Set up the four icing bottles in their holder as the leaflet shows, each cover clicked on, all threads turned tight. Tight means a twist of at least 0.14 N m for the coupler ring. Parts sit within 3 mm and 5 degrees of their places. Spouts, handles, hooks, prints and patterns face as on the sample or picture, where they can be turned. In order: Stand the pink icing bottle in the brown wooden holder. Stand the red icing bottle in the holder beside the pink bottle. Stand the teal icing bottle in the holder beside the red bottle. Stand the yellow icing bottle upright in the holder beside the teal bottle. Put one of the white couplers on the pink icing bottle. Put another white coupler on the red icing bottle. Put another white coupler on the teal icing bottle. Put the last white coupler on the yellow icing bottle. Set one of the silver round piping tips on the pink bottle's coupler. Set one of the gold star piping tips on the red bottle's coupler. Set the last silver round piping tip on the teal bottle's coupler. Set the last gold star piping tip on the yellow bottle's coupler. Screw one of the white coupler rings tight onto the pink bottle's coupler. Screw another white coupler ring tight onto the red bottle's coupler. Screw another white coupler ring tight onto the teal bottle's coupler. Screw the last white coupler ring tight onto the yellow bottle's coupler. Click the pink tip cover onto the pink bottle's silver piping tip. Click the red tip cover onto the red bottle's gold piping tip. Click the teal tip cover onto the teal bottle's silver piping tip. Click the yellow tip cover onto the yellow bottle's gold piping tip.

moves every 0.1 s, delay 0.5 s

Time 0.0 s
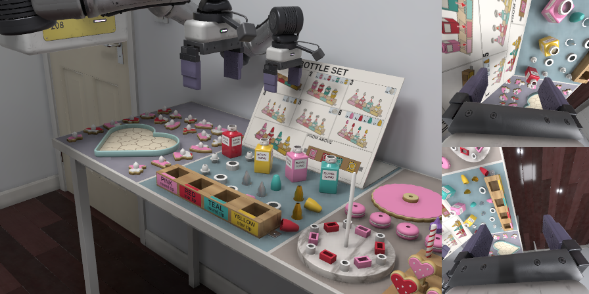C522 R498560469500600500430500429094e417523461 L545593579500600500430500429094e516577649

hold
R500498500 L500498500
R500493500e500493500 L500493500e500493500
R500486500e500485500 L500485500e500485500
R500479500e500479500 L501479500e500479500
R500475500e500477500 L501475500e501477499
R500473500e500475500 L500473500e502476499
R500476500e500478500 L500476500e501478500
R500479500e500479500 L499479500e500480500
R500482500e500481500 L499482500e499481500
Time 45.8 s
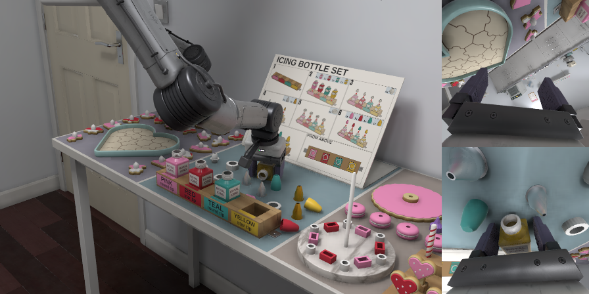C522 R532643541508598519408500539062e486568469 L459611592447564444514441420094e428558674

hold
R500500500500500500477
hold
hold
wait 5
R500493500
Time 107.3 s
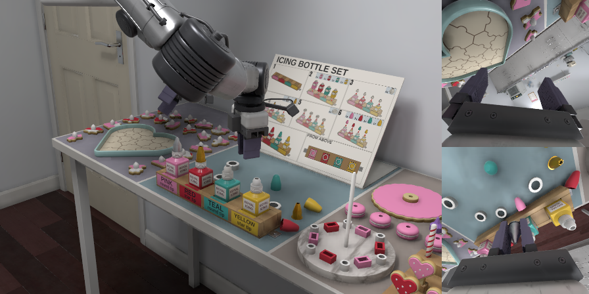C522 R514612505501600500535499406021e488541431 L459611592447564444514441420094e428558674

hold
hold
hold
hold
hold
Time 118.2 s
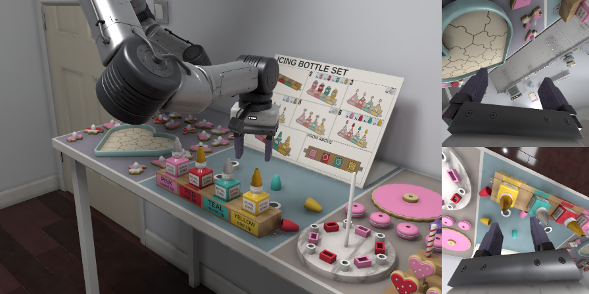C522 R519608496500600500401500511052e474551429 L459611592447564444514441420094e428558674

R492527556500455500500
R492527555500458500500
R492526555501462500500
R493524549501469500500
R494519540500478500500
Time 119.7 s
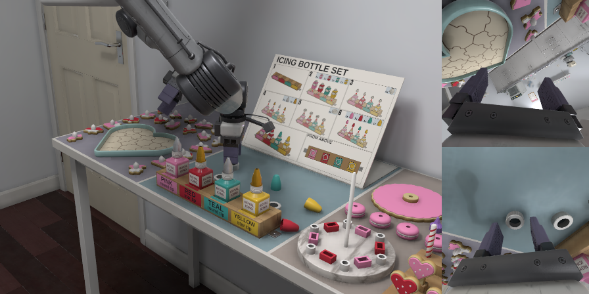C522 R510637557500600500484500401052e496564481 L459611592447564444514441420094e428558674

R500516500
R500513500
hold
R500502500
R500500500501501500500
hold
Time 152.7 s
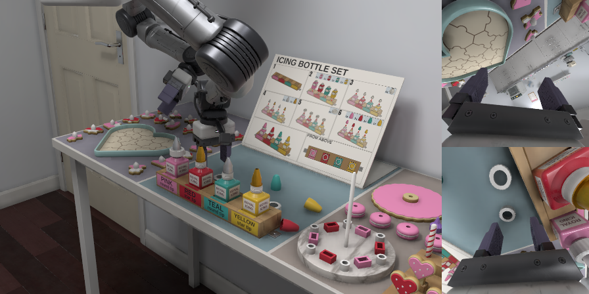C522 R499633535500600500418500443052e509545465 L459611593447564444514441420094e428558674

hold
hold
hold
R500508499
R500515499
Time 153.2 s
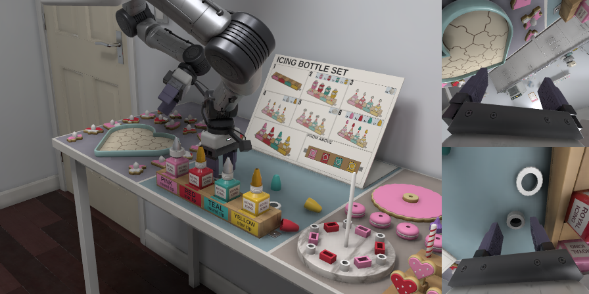C522 R502637535500600500431500428052e510544469 L459611592447564444514441420094e428558674

R499516499
R500512500
R500507500
hold
R500500500
hold
R500500500500500500474
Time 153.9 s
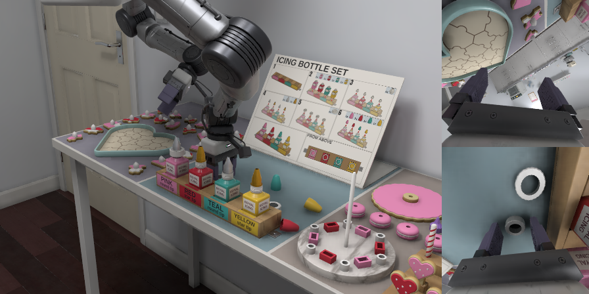C522 R502642535500600500431500428052e509547470 L459611593447564444514441420094e428558674

hold
hold
hold
hold
hold
R500498500
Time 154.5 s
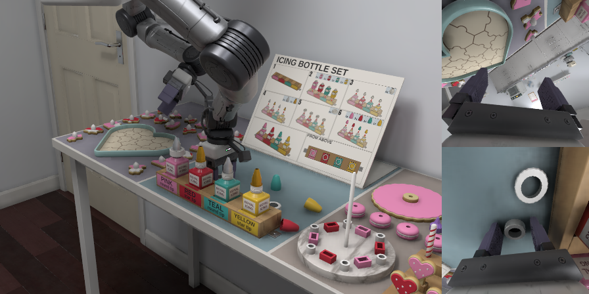C522 R502644535500600500431500428052e508548470 L459611593447564444514441420094e428558674

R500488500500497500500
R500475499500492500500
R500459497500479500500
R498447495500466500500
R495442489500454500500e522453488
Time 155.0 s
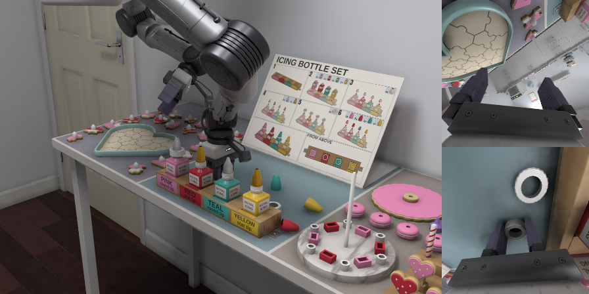C522 R502643535500600500431500428035e508548470 L459611593447564444514441420094e428558674

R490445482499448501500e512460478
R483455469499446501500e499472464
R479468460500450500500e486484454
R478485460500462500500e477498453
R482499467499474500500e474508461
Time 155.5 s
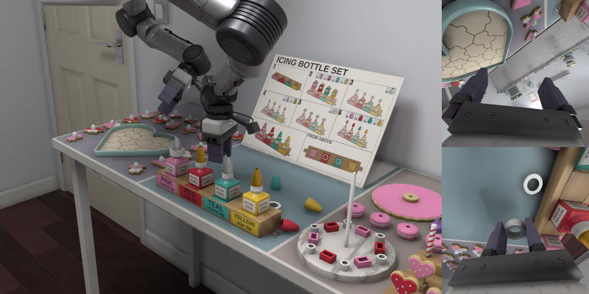C522 R501621533501600501472501404036e518531466 L459611593447564444514441420094e428558674

R488505480499486500500e480511475
R495503491500495500500e488507487
Re495503495
R501500500500500500500
hold
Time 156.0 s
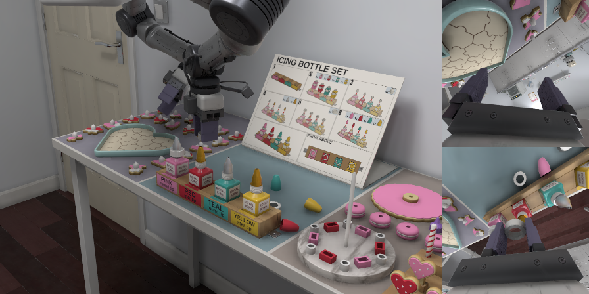C522 R491607515500600500547500412035e510524444 L459611592447564444514441420094e428558674

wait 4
R500510500
R501519500
R501522501
R501520501
R500513501
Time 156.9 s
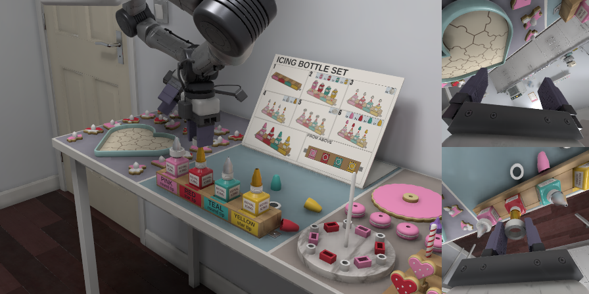C522 R490608513500600500552500414035e507526441 L459611593447564444514441420094e428558674

R498505500
hold
R499500498
hold
R502499499
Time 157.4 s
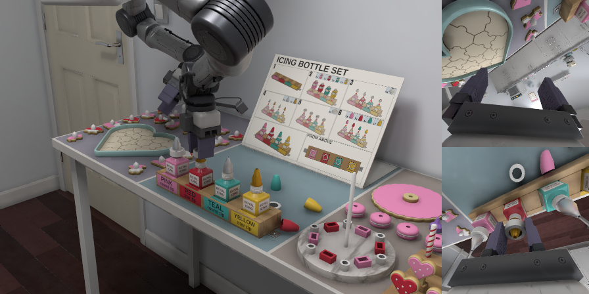C522 R490617513500600500552500414035e506531443 L459611593447564444514441420094e428558674

R502499501
hold
R499501501
hold
R499503500
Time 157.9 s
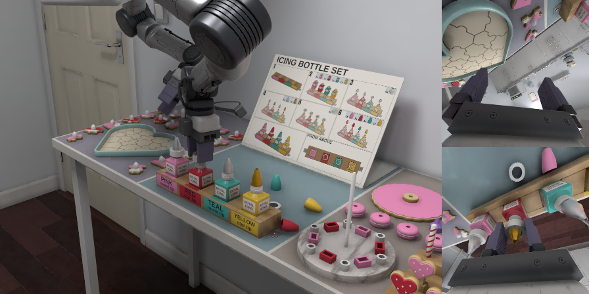C522 R490617512500600500552500414035e506531443 L459611592447564444514441420094e428558674

R500504500
R500503500
hold
hold
R500503499
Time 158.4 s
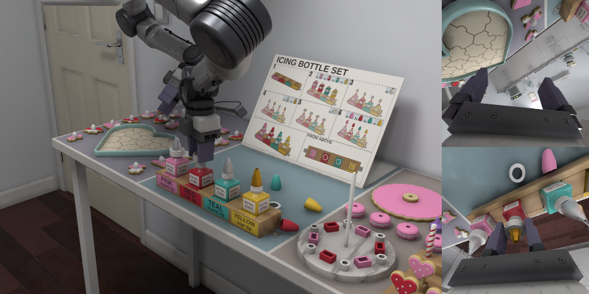C522 R490618513500600500552500414035e506532443 L459611593447564444514441420094e428558674

R500505499500502500500
R500504500500515500500
R500502500500531500500
R500502500500545500500
R500502500500553500500
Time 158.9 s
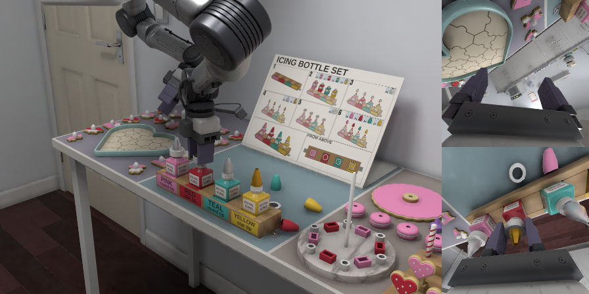C522 R490619513500600500552500414035e506532443 L459611593447564444514441420094e428558674

R500502500500556500500
R500502500500557500500
R500502499500558500500e475518492
R499502499500558500500
R500502498500558500500
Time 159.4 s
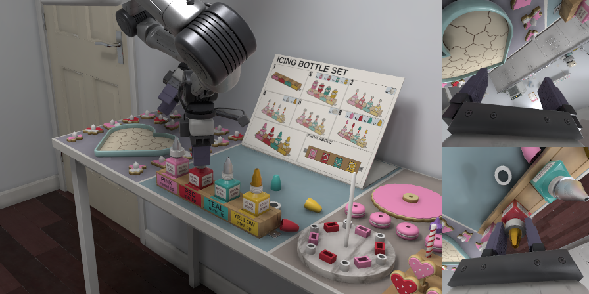C522 R490620513500600500494500400035e497539439 L459611593447564444514441420094e428558674

R500502498500558500500
R500502499500557500500
R500502499500557500500
R500502499500558500500e477516501
R499502499499558500500
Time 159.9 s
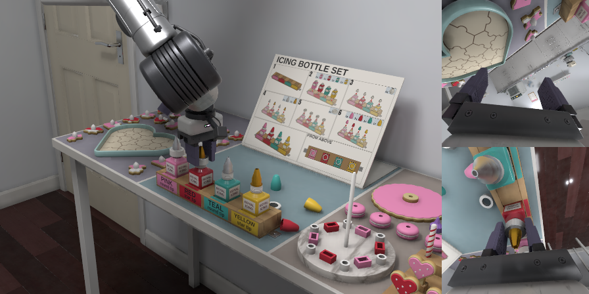C522 R490620513500600500410500456035e483549435 L459611593447564444514441420094e428558674

R499502499499558500500
R499502499500557500500
R499502499500558500500
R499502499500558500500
R499502500500557500500
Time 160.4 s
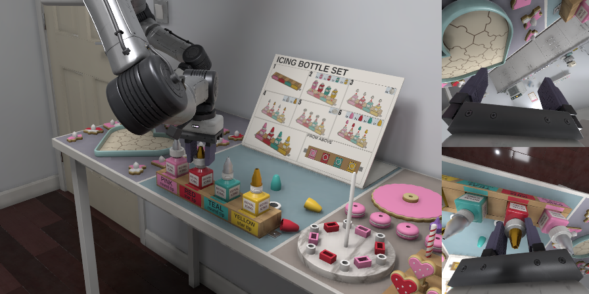C522 R490620513500600500417500556035e471558435 L459611593447564444514441420094e428558674

R499502500500558500500
R499502500500558501500e473515513
R500501500500558501500
R500501500500557500500
R499501500500557500500e475512516
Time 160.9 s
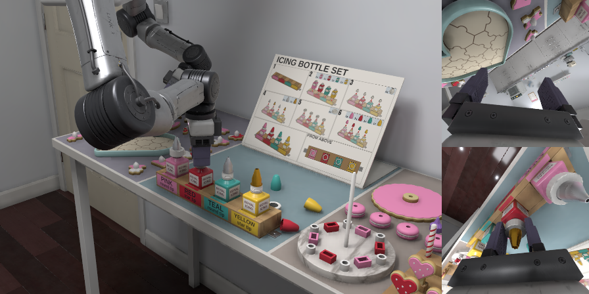C522 R490620513500600500507500600035e456567438 L459611593447564444514441420094e428558674

R500501500500558500500e480509515
R500501500500557500500
R500501500500550500500
R500501499500539500500e484507515
R500501499500523500500
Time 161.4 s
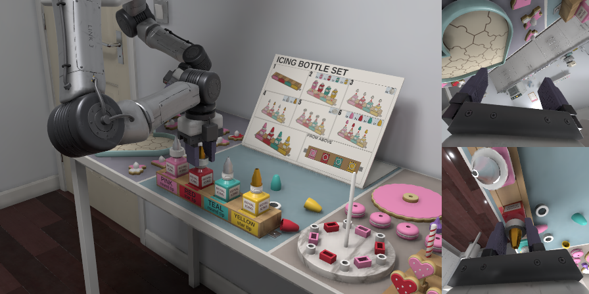C522 R490620513500600500590500544035e442574447 L459611593447564444514441420094e428558674

hold
hold
hold
R500501500500499500510
R500501500500499500508
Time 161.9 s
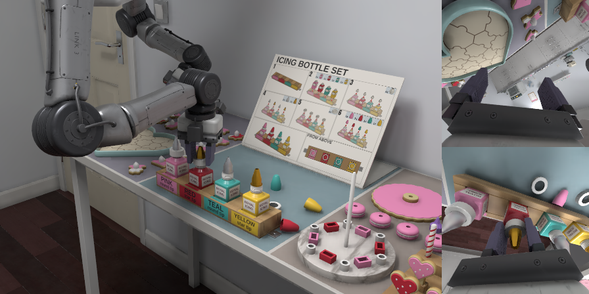C522 R490620513500600500595500469035e433578454 L459611593447564444514441420094e428558674

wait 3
R500500500
R500500500500491500500e508497493
R500500500500477500500
R501499499500462500500
R500500500500451500500
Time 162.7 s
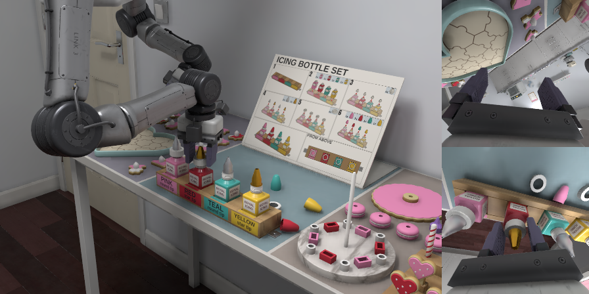C522 R490620513500600500594500466043e432578455 L459611593447564444514441420094e428558674

R500500500500446500500
R500500500500445500500
R500499500500444500500
R500500500500444500500
R500500500500444500500e530483486
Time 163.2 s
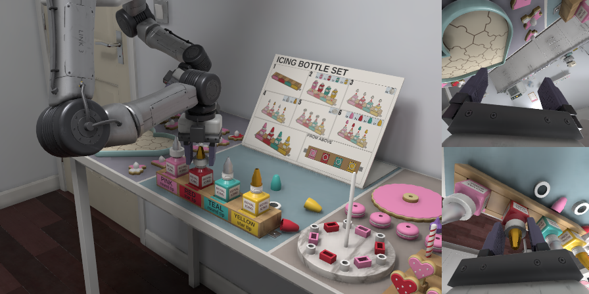C522 R490620513500600500600500506043e441575447 L459611593447564444514441420094e428558674

R500500499500444500500
R501499500500444501500
R500500500500444501500
R500500500500445500500
R500500500500444500500
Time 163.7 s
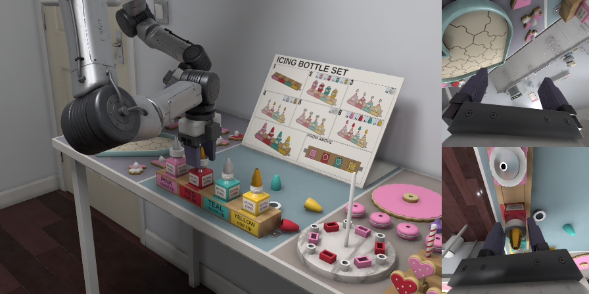C522 R490620513500600500546500589043e457566438 L459611593447564444514441420094e428558674

R500499500501444500500
R500500500500444500500e526482497
R500500500500445500500
R501500500500444501500
R500500500500444501500
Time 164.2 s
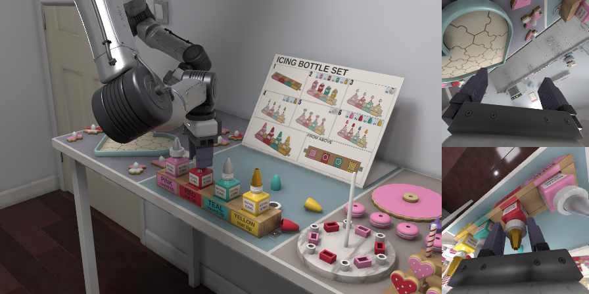C522 R490620513500600500447501585043e470558435 L459611592447564444514441420094e428558674

R500499500500444500500
R500499500500444500500e526482505
R500500500500444500500
R500500500500448500500
R500500500500456500500
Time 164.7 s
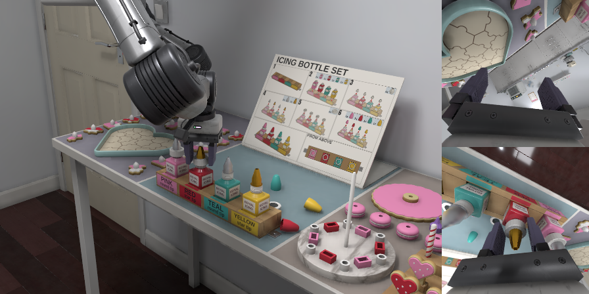C522 R490620513500600500400500497043e484549435 L459611593447564444514441420094e428558674

R500500500500469500500
R500500500500485501500
hold
hold
R500500500500501500487
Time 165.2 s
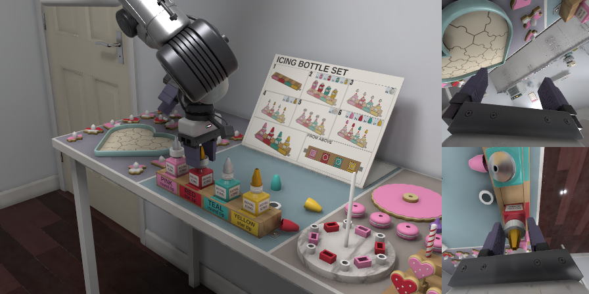C522 R490620512500600500448500415043e496541438 L459611592447564444514441420094e428558674

hold
hold
hold
R500500500
hold
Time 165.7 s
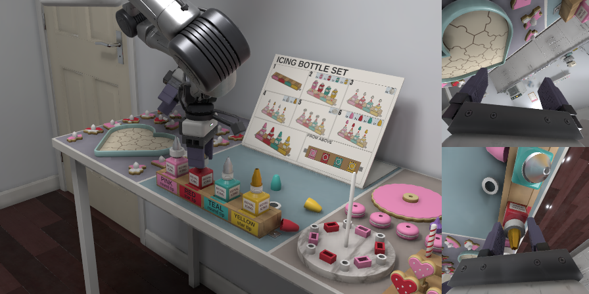C522 R490620513500600500467500406043e497539439 L459611593447564444514441420094e428558674

R500500500500502500494
R500500500500515500500
R500500500500531500500e488509495
R500500500500544500500
R500500500500552500500
R500500500500556500500
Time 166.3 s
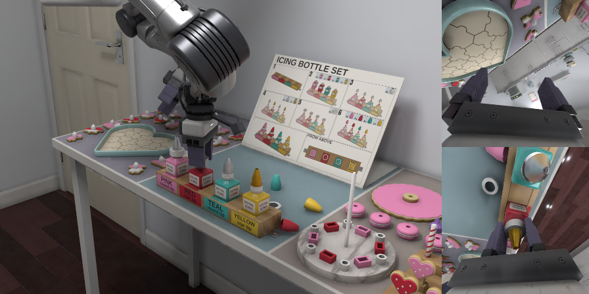C522 R490620513500600500466500406035e497539439 L459611593447564444514441420094e428558674

R500500500500557500500
R500500499500556500500
R500500499499556500500e478515498
R500500500499556500500
R500500500499556500500
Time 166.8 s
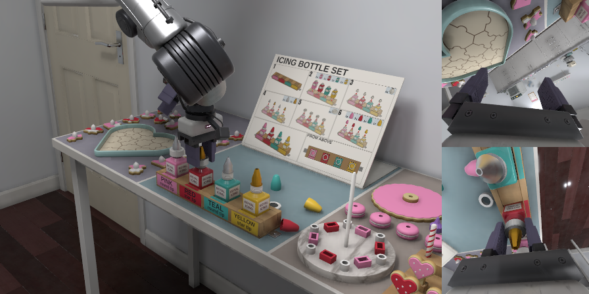C522 R490620513500600500413500451035e487547435 L459611593447564444514441420094e428558674

R500500500500556499500
R500500500500557499500
R500500500500557500500e477514504
R500500500500557500500
R500500499500556500500
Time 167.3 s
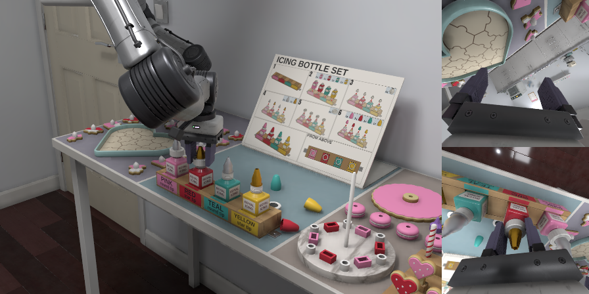C522 R490620513499600500414500550035e474556435 L459611593447564444514441420094e428558674

R500500499499556500500
R500500500499556500500
R500500500500556500500
R500500500500556500500
R500500500499556500500e473514516
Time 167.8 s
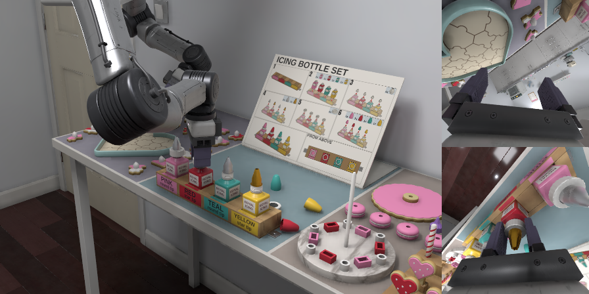C522 R490620513500600501501499600035e460564437 L459611593447564444514441420094e428558674

R500500500499557500500
R500500500500555500500
R499500500500548500500
R500500500500539500500
R500500500500523500500
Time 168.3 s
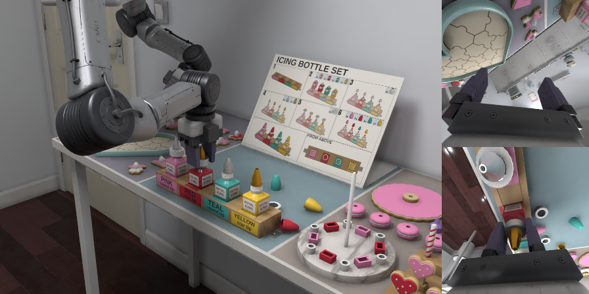C522 R490620513500600501581500559035e448571442 L459611593447564444514441420094e428558674

hold
hold
hold
R500500500500500500510
R500500500500500500508
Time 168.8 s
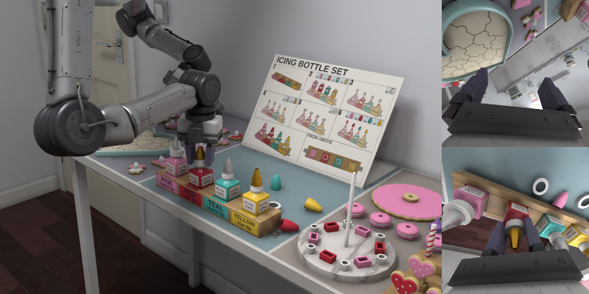C522 R490621513500600500596500471035e434578454 L459611593447564444514441420094e428558674

hold
hold
R500500500500497500500
R500500500500484500500
R500499500500469500500
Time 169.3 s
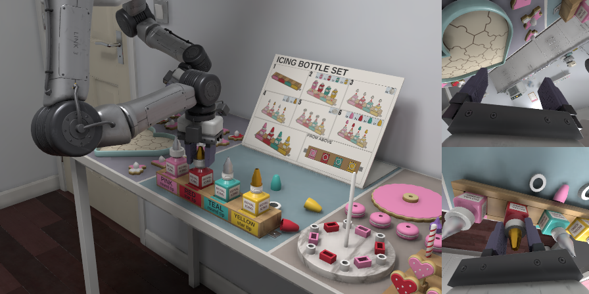C522 R490621513500600500593500464036e432578455 L459611593447564444514441420094e428558674

R501499499500456500500e528488476
R500500500500448500500
R500500500500445500500
R500500500500445501500
R500500500500444500500
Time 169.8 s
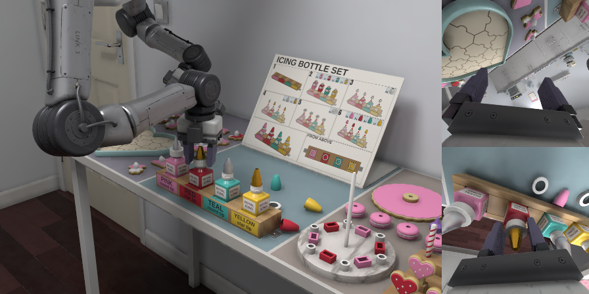C522 R490620513500600500599500487043e436577451 L459611593447564444514441420094e428558674

R500500499500444500500
R500500500500444501500
R501500500500444500500
R500500500501444500500e528483491
R499499500500444501500
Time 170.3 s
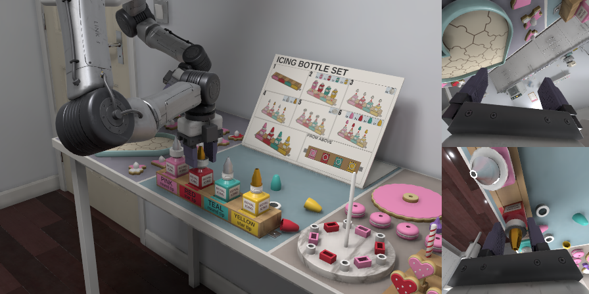C522 R490621513500600500565500576043e452569441 L459611593447564444514441420094e428558674

R500499500500444500500
R500500501500444500500
R500500499500445500500
R501500500500444500500
R500500500500444500500e526482500
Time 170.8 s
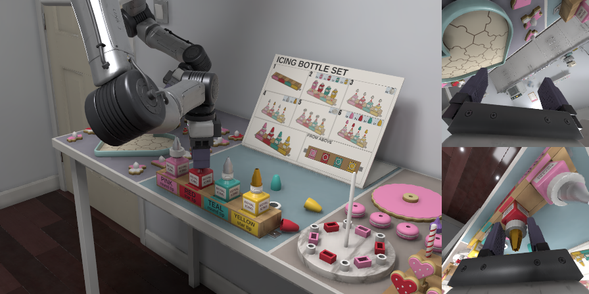C522 R490620512500600500467500594043e467561436 L459611592447564444514441420094e428558674

R500500500500444501500
R500499500500444501500
R500500500500444500500
R500500501500444500500
R500500500500445500500e526481508
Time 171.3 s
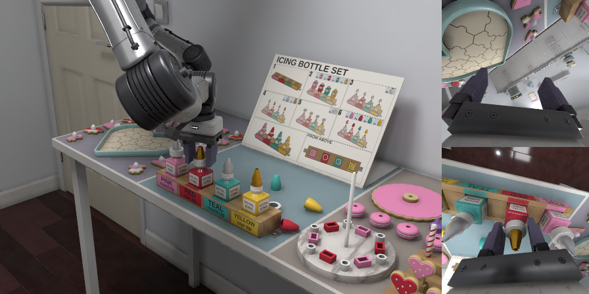C522 R490621513501600500402501520043e480552435 L459611593447564444514441420094e428558674

R500499500500452500500
R500499500500462501500
R500500500500478501500
R500500500500492500500
hold
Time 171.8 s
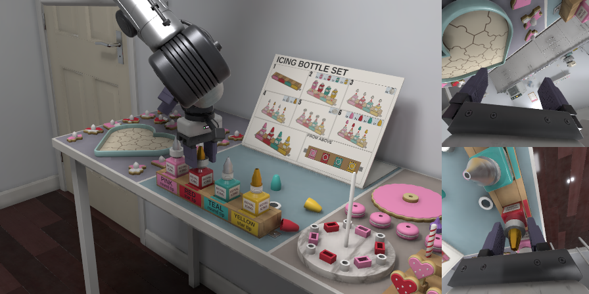C522 R490621513500600500433500426043e493543437 L459611593447564444514441420094e428558674

R500500500
R501500500500500500487
R500500500
hold
hold
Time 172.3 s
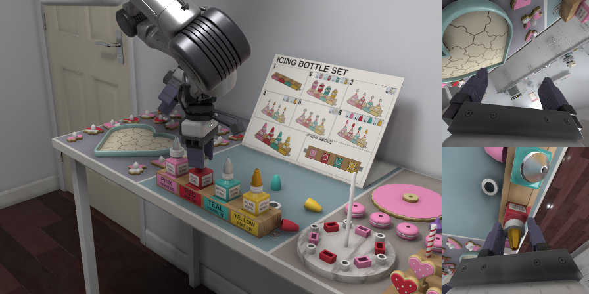C522 R490620512500600500465500406043e498539439 L459611592447564444514441420094e428558674

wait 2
R500500500500503500500
R500500500500516500494
R500500500500531500500
R500500500500544500500
R500500500500552500500
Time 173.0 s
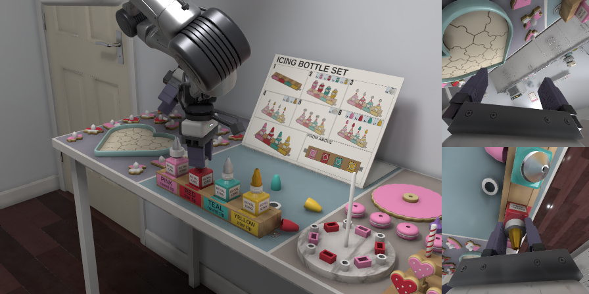C522 R490620513500600500465500406035e498539439 L459611593447564444514441420094e428558674

R500500500500555500500e477517494
R500500499500556500500
R500500499500556500500
R500500500500556500500
R500501500500556500500
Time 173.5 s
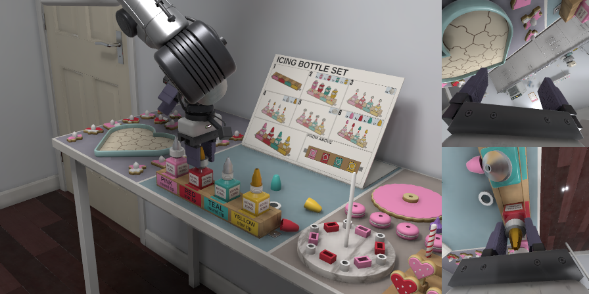C522 R490620513500600500417500444035e489546436 L459611593447564444514441420094e428558674

R500500500500556500500e478515501
R500500500500557500500
R500500500500556500500
R500500500499556500500
R500500500499556500500
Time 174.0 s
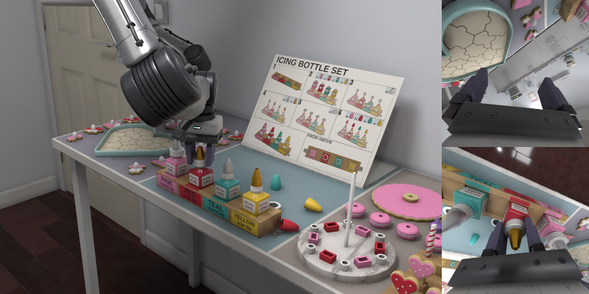C522 R490620513500600500410500543035e476555434 L459611593447564444514441420094e428558674

R500500500500557500500e476514507
R500500499500556500500
R500500499499556500500
R500500500499556500500
R500500500500556500500
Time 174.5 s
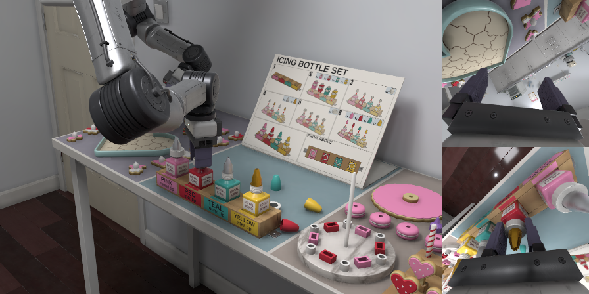C522 R490621513500600500492500600035e463563436 L459611593447564444514441420094e428558674

R500500500500556500500
R499500500499556500500
R499500500499555500500e472513522
R500500500500549500500
R500500499500539500500
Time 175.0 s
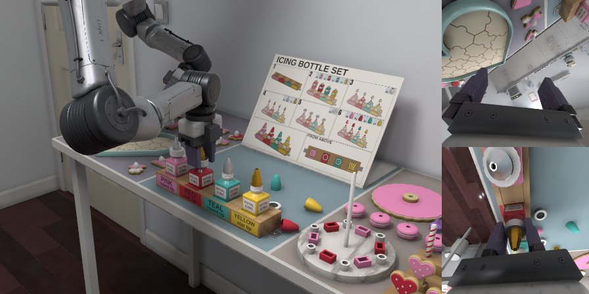C522 R490621513500600501582500557035e448571442 L459611593447564444514441420094e428558674

R500500500500523500500
hold
hold
hold
R500500500500500500510
